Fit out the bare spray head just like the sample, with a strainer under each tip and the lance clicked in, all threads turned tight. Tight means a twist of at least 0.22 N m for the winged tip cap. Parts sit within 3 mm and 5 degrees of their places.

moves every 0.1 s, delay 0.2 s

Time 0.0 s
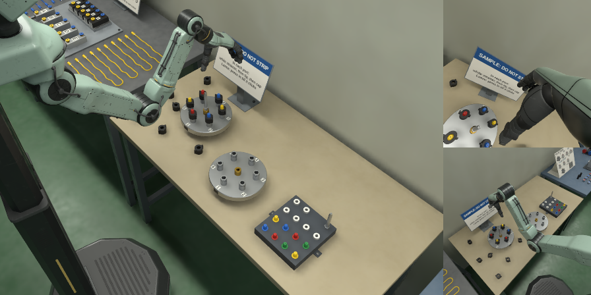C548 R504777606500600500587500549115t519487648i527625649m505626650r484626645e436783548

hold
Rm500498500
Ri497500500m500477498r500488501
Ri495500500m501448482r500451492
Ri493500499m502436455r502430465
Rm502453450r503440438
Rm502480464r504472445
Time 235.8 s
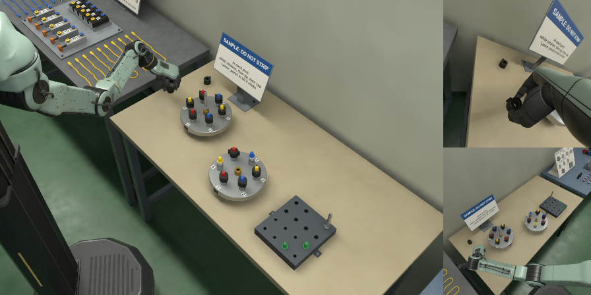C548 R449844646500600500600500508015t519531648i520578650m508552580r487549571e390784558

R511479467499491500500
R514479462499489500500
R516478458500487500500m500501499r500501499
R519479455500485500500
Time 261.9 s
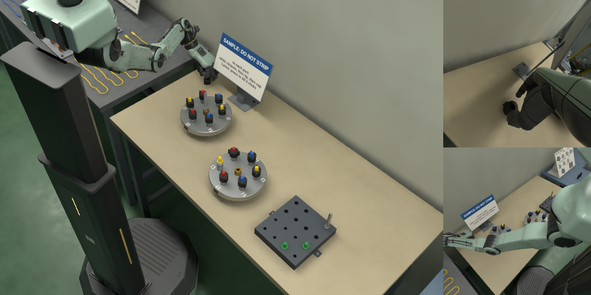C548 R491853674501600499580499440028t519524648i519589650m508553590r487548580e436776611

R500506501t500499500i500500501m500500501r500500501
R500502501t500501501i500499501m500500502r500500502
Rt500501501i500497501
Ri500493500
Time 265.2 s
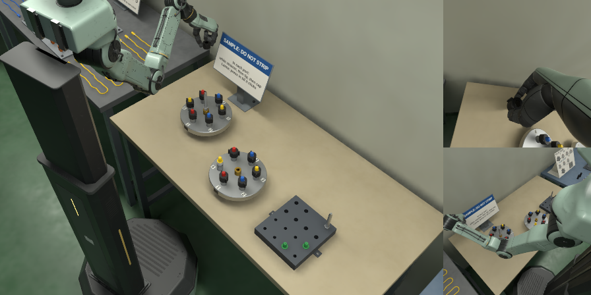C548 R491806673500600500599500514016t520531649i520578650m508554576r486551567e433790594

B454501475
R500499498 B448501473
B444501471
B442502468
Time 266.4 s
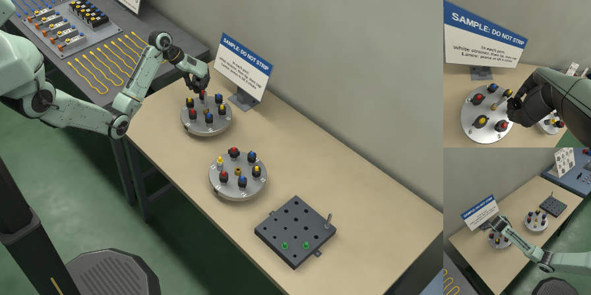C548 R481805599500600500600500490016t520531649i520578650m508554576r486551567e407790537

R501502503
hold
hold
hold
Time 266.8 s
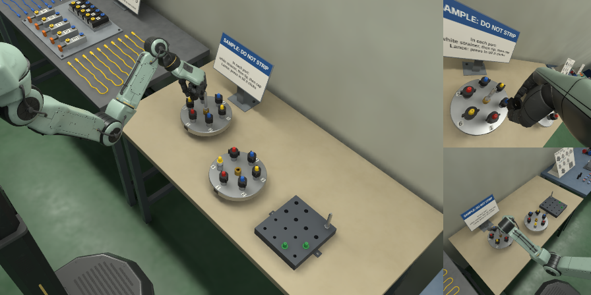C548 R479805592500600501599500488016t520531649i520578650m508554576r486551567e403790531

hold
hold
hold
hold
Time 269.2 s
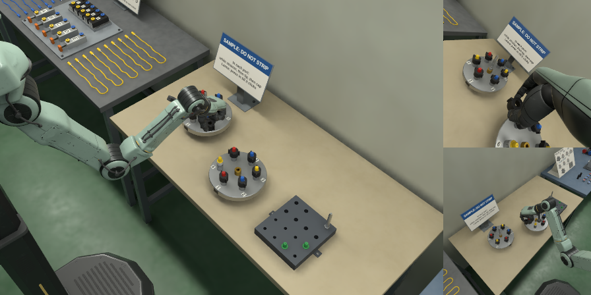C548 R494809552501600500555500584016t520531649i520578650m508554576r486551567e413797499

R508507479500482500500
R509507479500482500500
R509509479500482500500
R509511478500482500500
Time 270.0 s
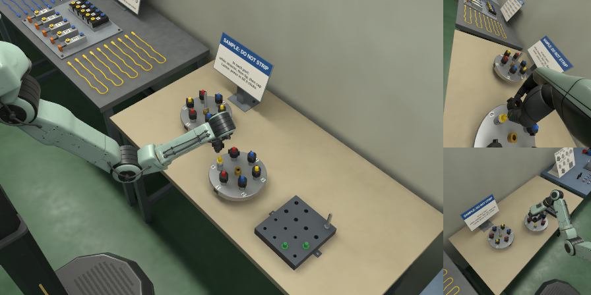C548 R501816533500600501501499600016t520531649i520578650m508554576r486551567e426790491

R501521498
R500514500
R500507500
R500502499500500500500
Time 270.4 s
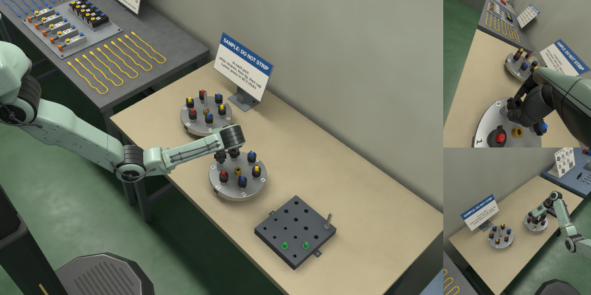C548 R503827529500600500485500599016t520531649i520578650m508554576r486551567e429788490

hold
R500500500
R499500501
R498500501
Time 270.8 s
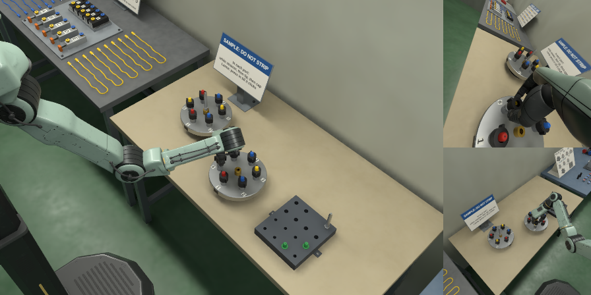C548 R503829529500600500485500599016t520531649i520578650m508554576r486551567e429788490

R498501501
R498503500
R499504500
R500505500
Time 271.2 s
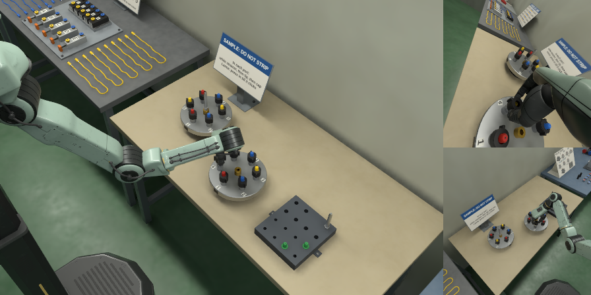C548 R502829530500600500485500599016t520531649i520578650m508554576r486551567e428788490

R500505500
R500507500
R500500500
hold
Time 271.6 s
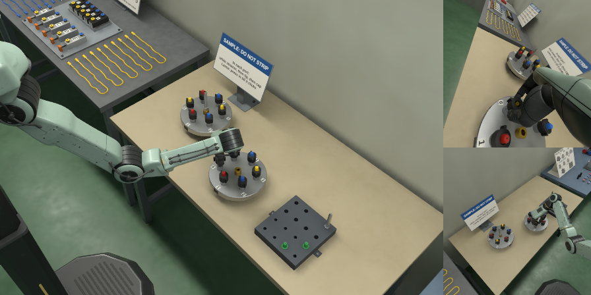C548 R502830530500600500485500599016t520531649i520578650m508554576r486551567e428789490

hold
hold
hold
hold
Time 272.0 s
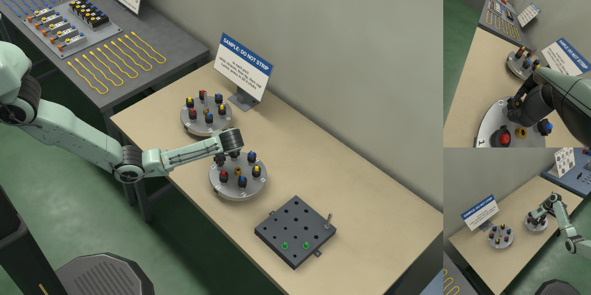C548 R502830530500600500485500599016t520531649i520578650m508554576r486551567e428789490

R500499501
R500497500
hold
hold
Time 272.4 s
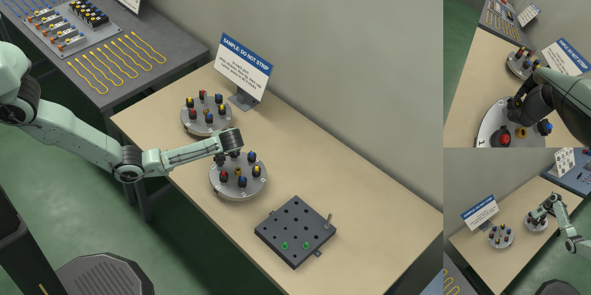C548 R502830530500600500485500599016t520531649i520578650m508554576r486551567e428789490

hold
R501500501
hold
R501501501
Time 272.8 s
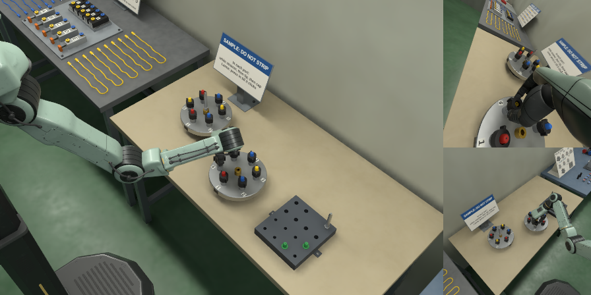C548 R502829529500600500485500599016t520531649i520578650m508554576r486551567e428789490

R500503500
R500504500
R500504500
R500504500
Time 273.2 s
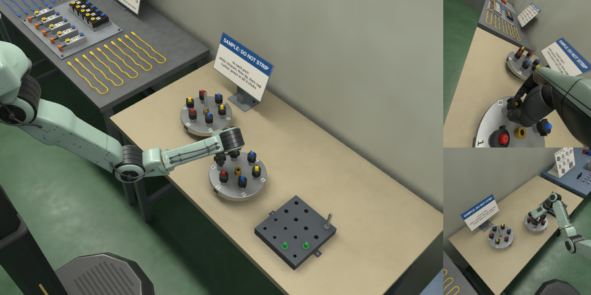C548 R502830530500600500485500599016t520531649i520578650m508554576r487551567e428789490

R500505500
R500505500
R499505500
R499505500
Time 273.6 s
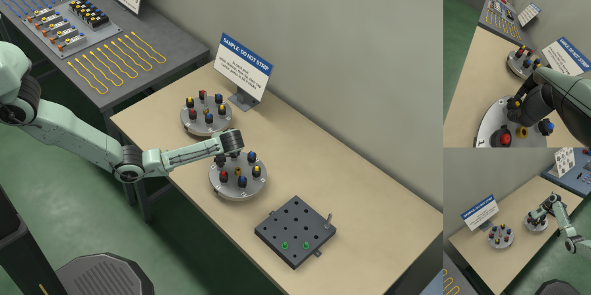C548 R502832530500600500485500599016t520531649i520578650m508554576r487551567e428789490

R500505500
R500505500
R500500500
hold
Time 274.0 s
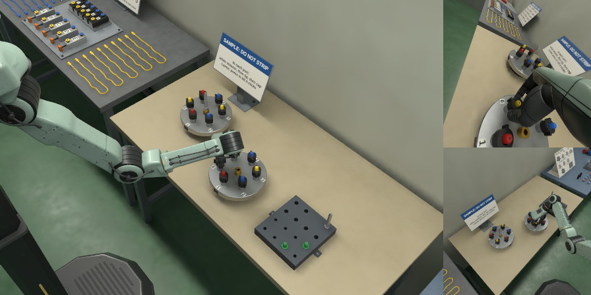C548 R502833530500600500485500599016t520531649i520578650m508554576r486551567e428789490

hold
hold
hold
hold
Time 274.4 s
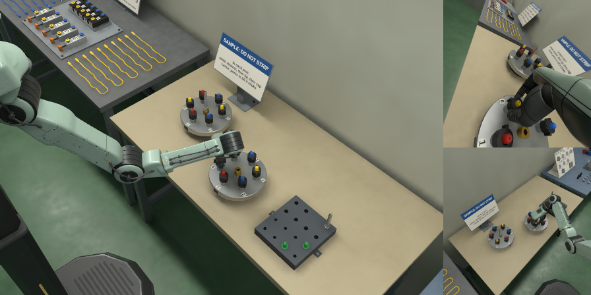C548 R502833530500600500485500599016t520531649i520578650m508554576r486551567e428789490

hold
R500502500
R500503500
R500504500
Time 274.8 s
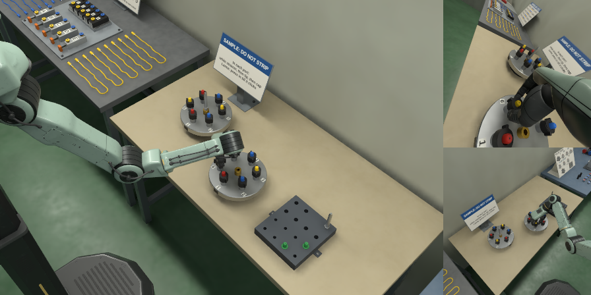C548 R502833530500600500485500599016t520531649i520578650m508554576r486551567e428789490

R500505500t500512497i502490498r500501500
R500505500
hold
hold
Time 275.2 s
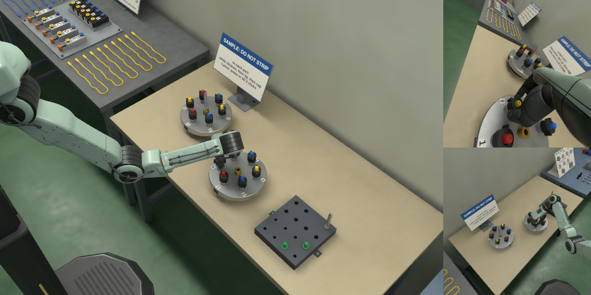C548 R502834530500600501485499599016t520531649i521578650m508554576r486551567e428789490

R500505500499518500500
R501505501499537500500
R501504500500542500500
R501501500500540500500
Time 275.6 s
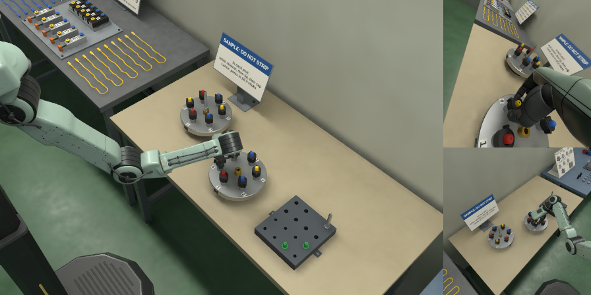C548 R502834530500600500496500600016t520531648i521578650m508554576r486552567e425791489

R501501500500539499500t501509498i501489497
R502500499500528499500t500504499i500495499
Rt499500500i500501500
R502500500500502499500t500499500
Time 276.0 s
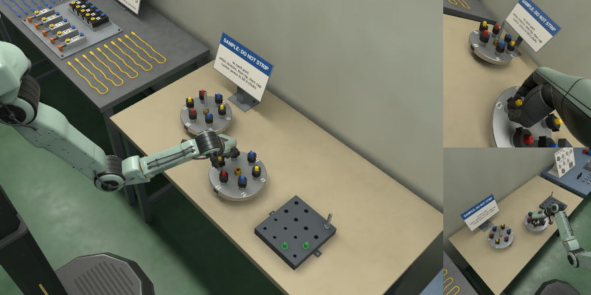C548 R502835530499600500555500584015t520532648i521579651m508554576r486552567e409800489

Ri500501500
Rt500499500i500501500
R500500500t500498500i500502500
Rt499494500i499506500m500499502r500499502
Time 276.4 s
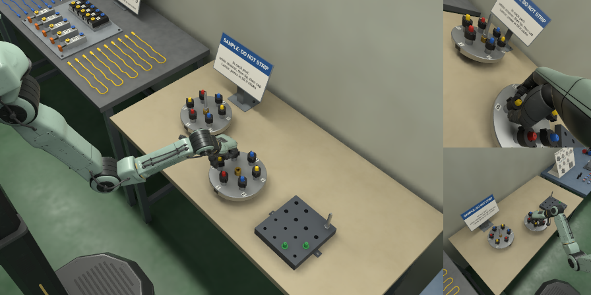C548 R503835530500600500563500578018t520530648i521581651m508554576r486552567e406801489

Rt500492500i499508499m500499506r500498506
Rt500494500i499506499m500498509r500497508
Rt500498500m500499509r500498508
Ri499500500m500500507r500499506
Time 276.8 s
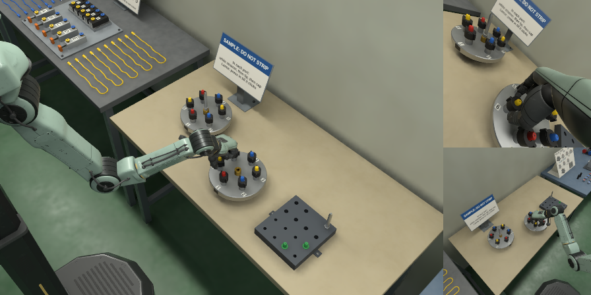C548 R503835530500600500563500578025t519525648i520586651m508553578r487551570e406801489

hold
R500499492500506500500r500500502
R500499480500514500500m500500501
R496499476500518500500r500500501
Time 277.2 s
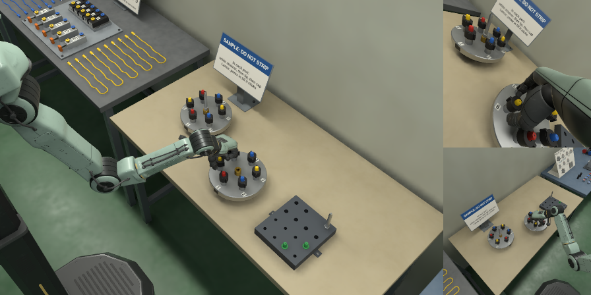C548 R503835530500600500563500578028t519523648i519589650m508552588r487548578e406801489

R492499479500518500500
R487500484500513500500
R482501488
R479500495
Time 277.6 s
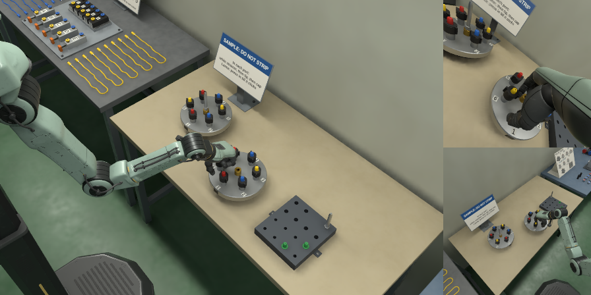C548 R501834521500600501580500560029t519523648i519590650m508552589r487548580e399804487

R478500503i501497500
R482500511
R486501519i501497500
R495502523
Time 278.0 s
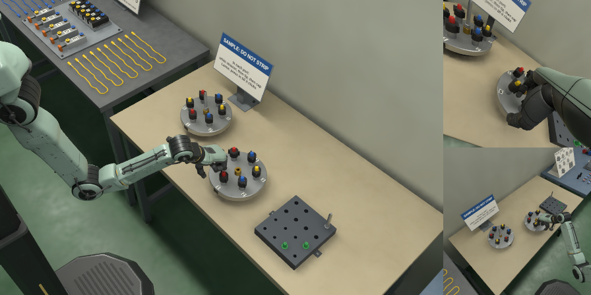C548 R493834518501600501583499556028t519523648i519589650m508552589r487549580e390807486

R503502524i500502500
R512502520
R520502514i500506500
R523501505i499508500
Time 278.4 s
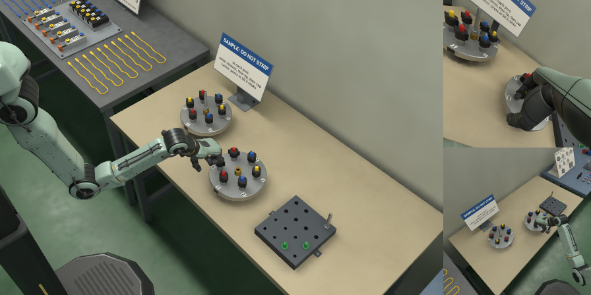C548 R490834527501600501583499556025t519523648i520583650m508552589r487549580e389807488

R525500495i498509501
R522499485i497509501
R515500478
R505500477i499500500
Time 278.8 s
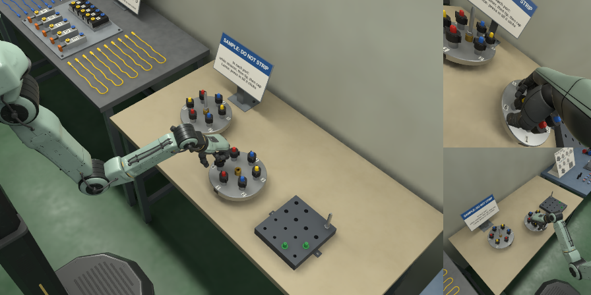C548 R498834530500600500582500557029t519523648i521590650m508552589r487549580e397805490

R495499479i500497500
R487499484i500494500
R482500489i501493499
R479500497
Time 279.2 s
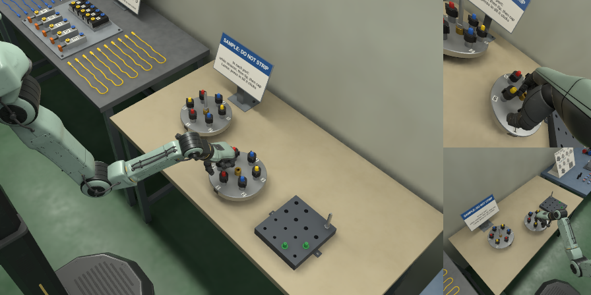C548 R501834520500600501582500557031t519523648i518595650m508552589r487549580e398805487

R479500506
R483500514
R489501520i500501501
R498502523i500502501
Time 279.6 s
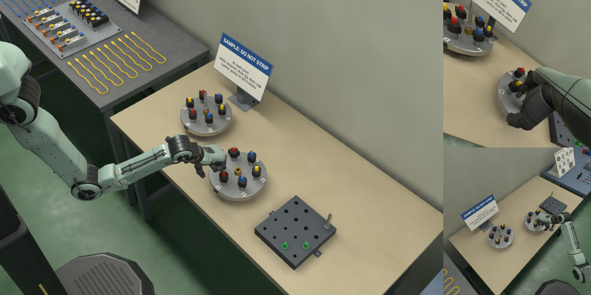C548 R492834519501600501583499556028t519523648i519588649m508552589r487549580e390807486

R506503523
R515502518i500505501
R521501511i499506501
R524500501i499507500
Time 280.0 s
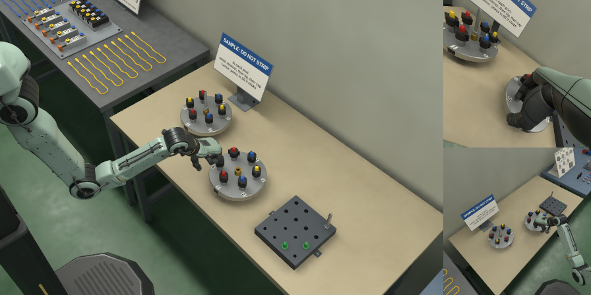C548 R490834528501600501582499557026t519523648i520585650m508552589r487549580e389807488

R524500492i498507500
R520500482i497505500
R512499477
R502499478i499499500
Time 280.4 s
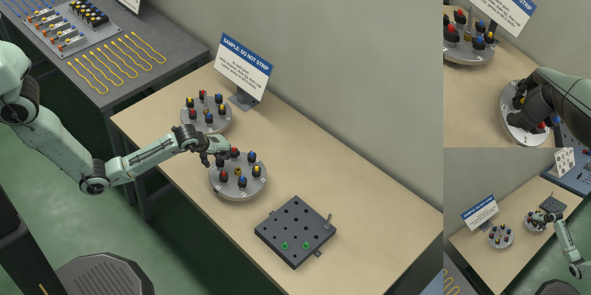C548 R499834530500600500582500557030t519523648i520592650m508552589r487549580e398805490

R493499481i501497500
R486500486i501496500
R481500491
R479501499i501496499
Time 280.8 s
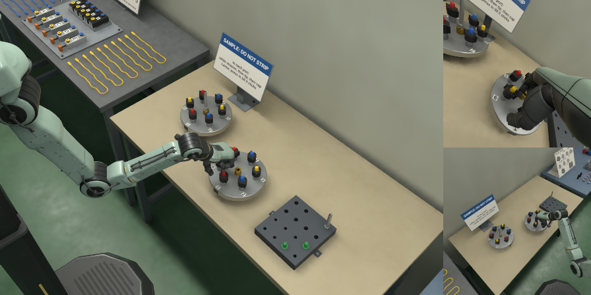C548 R500834520500600501582500557030t519523648i519592650m508552589r487549580e397805487

R479501508
R484500516i501496499
R491501522
R501502523
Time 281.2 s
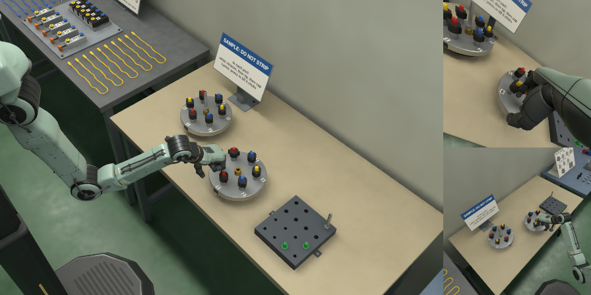C548 R492834519501600501583499556028t519523648i519589650m508552589r487549580e389807486

R509501521i500502501
R517501515
R522501509i499506501
R523501500500506500500i498508501
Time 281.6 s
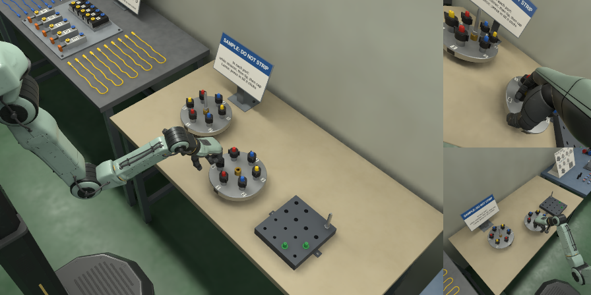C548 R491834528500600500582499557025t519523648i521583649m508552589r487549580e390807488

R521500492500514500500i498508501
R515500485499518500500i497504500
R507500482499519499500i498500500
R504499493500519499500i499499500
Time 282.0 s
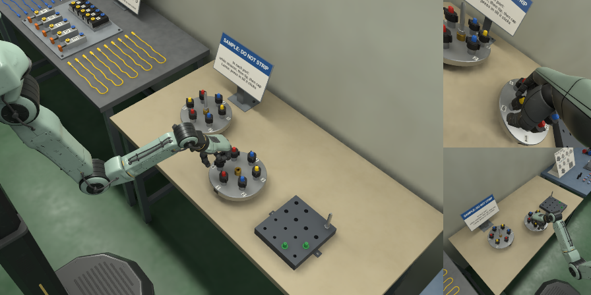C548 R499834530500600501587500549029t519523648i520592650m508552589r487549580e397805490

R506499510500519499500i500498500
R506500515499513500500i500497500
R503501508499505500500
R501500501i501498499
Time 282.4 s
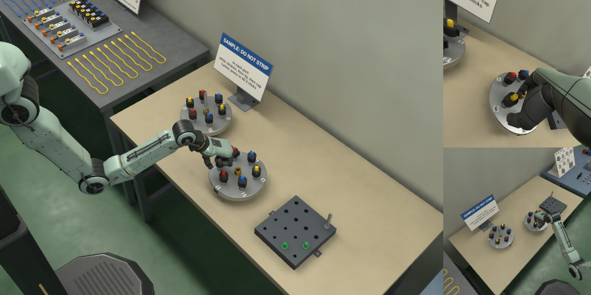C548 R502834527500600501598500522030t519523648i519592650m508552589r487549580e396805492

hold
Ri500499500
hold
hold
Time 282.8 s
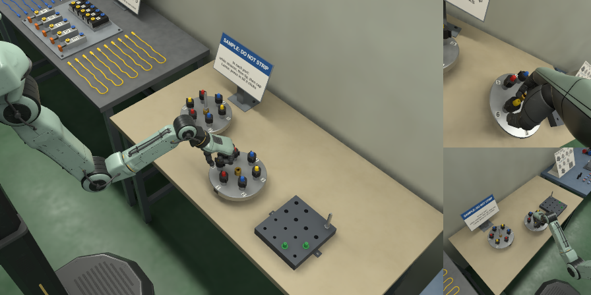C548 R503834529500600500598500517028t519523648i520589650m508552589r487549580e397805493

R500501501
hold
hold
hold
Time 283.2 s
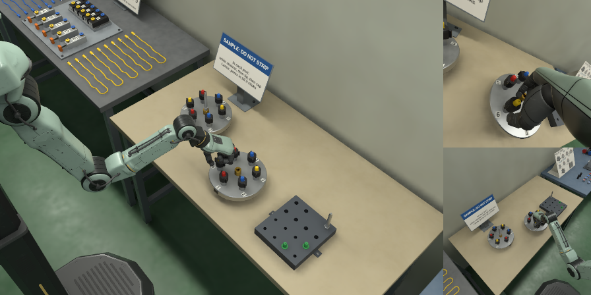C548 R503835529500600500598500518028t519523648i519589650m508552589r487549580e397805493

hold
Rt500502501i500496500
Rt500505501i501493500
Rt500508500i501490500
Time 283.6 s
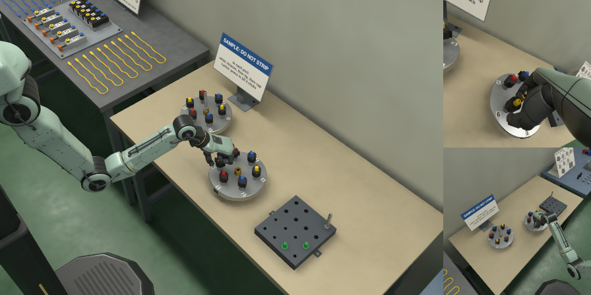C548 R503835529500600500598500518028t519523648i519589650m508552589r487549580e397805493

Rt500510500i501489500
Rt500511500i501494500
Rt500501499i500497499
Rt501512496i502486496m500500498r500500498
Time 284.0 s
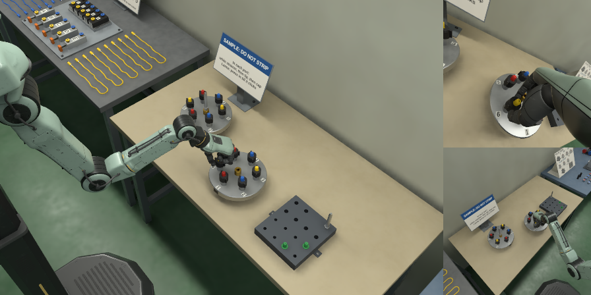C548 R503835529500600500598500518016t519531649i520580651m508552589r487549580e397805493

Rt502523492i504475491m500500496r500500496
R500500500500503500500t503529490i505470488
R500499500500513500500i505471489m500500496r500500496
R500499500500522500500t503530490i505471489m500500496r500500497
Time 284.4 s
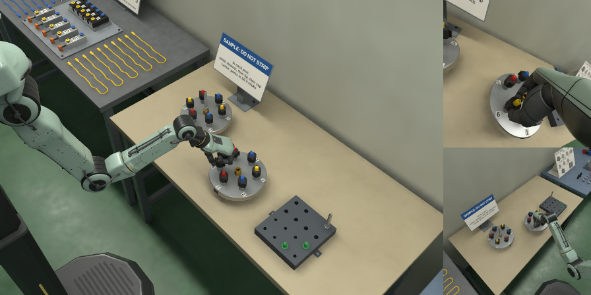C548 R503835529500600500599500517014t520532648i520578650m508552586r487549577e397805493

R500499500500526500500m500500496r500500497
R500499500500526500500t504530490m500500496r500501497
R500499500500526500500
R500499500499526500500m500500496r500501497
